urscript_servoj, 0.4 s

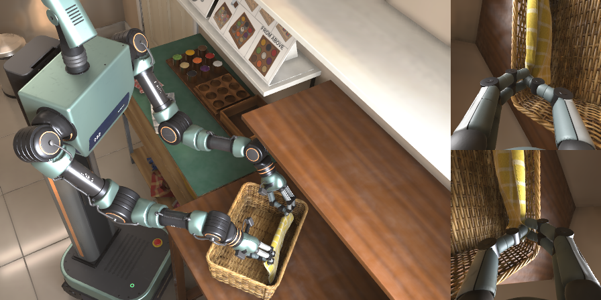R joints 29 -10 76 3 -64 -3, 719 -110 147, 65 22 -72, 74 -1 67, 0, tips 0 -6 142, 12 6 144, -12 7 144. L joints 30 -11 74 9 -63 -6, 719 85 147, 63 -31 -71, -74 0 -67, 0, tips 0 4 142, 12 -2 143, -12 -5 145. Torso joints 750. Base. Camera 841 -826 1484, -24 61 -76, 92 39 3
servoj([0.5147, -0.1786, 1.3330, 0.0581, -1.1157, -0.0580]) # right
rq_move(255) # right
set_thumb([0.000, -0.006, 0.142]) # right
set_index([0.012, 0.006, 0.144]) # right
set_middle([-0.012, 0.007, 0.144]) # right
servoj([0.5303, -0.1851, 1.2958, 0.1494, -1.1052, -0.1091]) # left
rq_move(255) # left
set_thumb([0.000, 0.004, 0.142]) # left
set_index([0.012, -0.002, 0.143]) # left
set_middle([-0.012, -0.005, 0.145]) # left
set_torso([0.750])
set_base([0.000, 0.000, 0.0000])

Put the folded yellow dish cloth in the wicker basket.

servoj([0.5391, -0.1833, 1.2862, 0.0304, -1.1237, -0.0409]) # right
set_thumb([0.000, 0.017, 0.128]) # right
set_index([0.012, -0.012, 0.134]) # right
set_middle([-0.012, -0.011, 0.135]) # right
servoj([0.5497, -0.1932, 1.2547, 0.1136, -1.1074, -0.0812]) # left
set_thumb([0.000, -0.018, 0.128]) # left
set_index([0.012, 0.013, 0.134]) # left
set_middle([-0.012, 0.015, 0.134]) # left
set_base([0.000, 0.000, -0.0002])
